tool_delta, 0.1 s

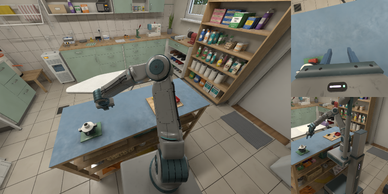R -286 568 478, -18 89 42, 95 4 32, 50. Base. Head -18 44. Camera 708, 0 70 72, 100 0 0

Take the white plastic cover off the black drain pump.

R478462489510504485500 B500500500
